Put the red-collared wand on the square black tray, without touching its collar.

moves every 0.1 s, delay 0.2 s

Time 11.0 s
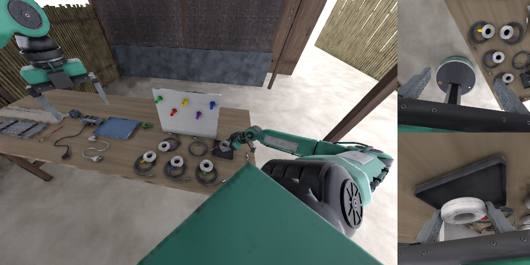C544 R542666387446580526457500410074e632592309 L413558333499600499576501565110e377518248

R499499498
R498500496
R498501495500500501500
R499503496
R499503497
R499503497
R499503497
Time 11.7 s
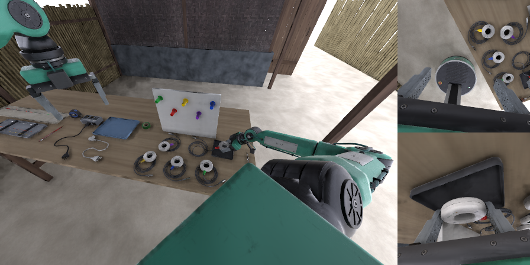C544 R541668386445580526457499410074e632593309 L413558333499600499576501565110e377518248

R499504497
R500504498
R500504498
R500503499
R500503499
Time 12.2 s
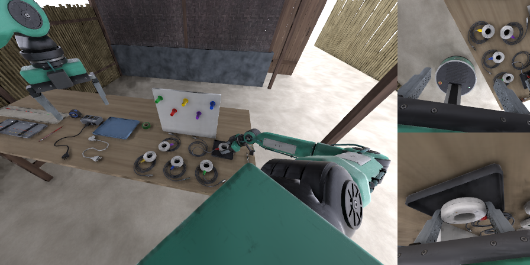C544 R540670385445580526457499410074e631594309 L413558333499600499576501565110e377518248

R500504498
R500504498
R500498498
hold
hold
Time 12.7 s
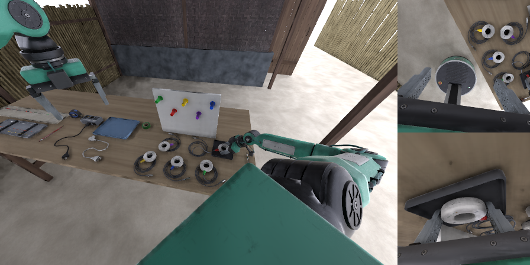C544 R540672386445579526457500410074e631594309 L413558333499600499576501565110e377518249

hold
hold
hold
R500499499500500500511
hold
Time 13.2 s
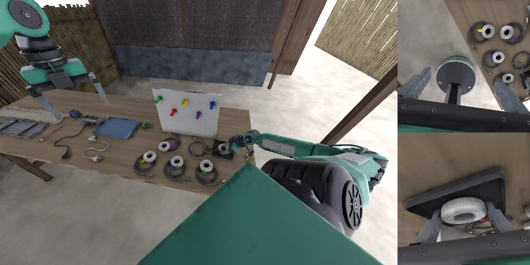C544 R540672385445580526457499410074e631594309 L413558333499600499576501565110e377518248

hold
hold
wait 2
R500496498
R501488498
R503480497
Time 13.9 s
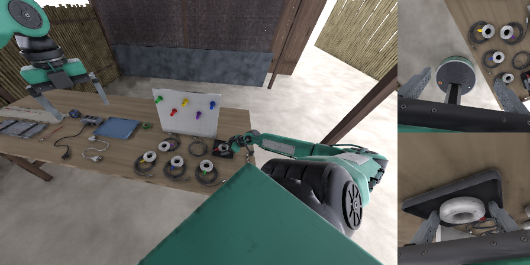C544 R540671385445580526457499410085e631594309 L413558333499600499576501565110e377518248

R505471496
R507464494e507496486
R510458493e504512475
R513457492e500522470
R514459492e500515477
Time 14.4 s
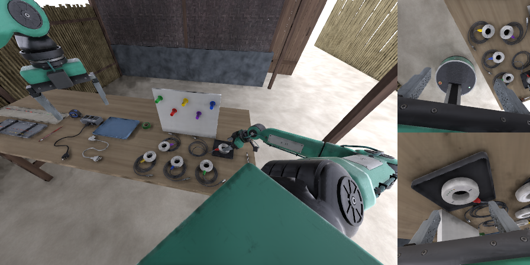C545 R544655383445580526456499410085e634593301 L413558333499600499576501565110e377518248

R512466493e499510485
R506482496
R501493498
hold
R500499499
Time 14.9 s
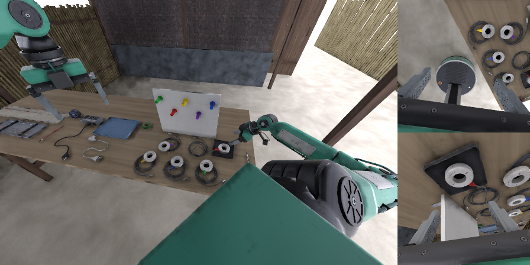C544 R549642381445580526456499410085e634599293 L413558333499600499576501565110e377518249

hold
hold
hold
hold
hold
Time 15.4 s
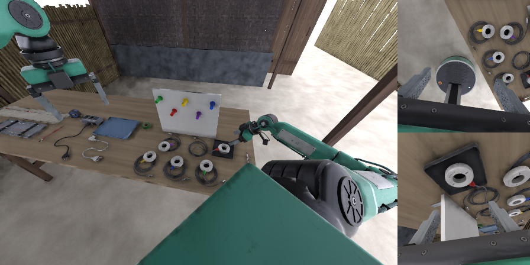C544 R549642381445580526456499410085e634599293 L413558333499600499576501565110e377518248

hold
hold
hold
hold
hold
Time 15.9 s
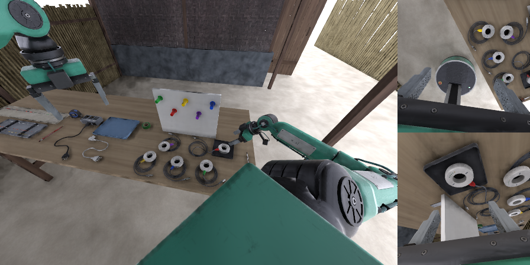C544 R549642381445580526456499410085e634599293 L413558333499600499576501565110e377518248

done
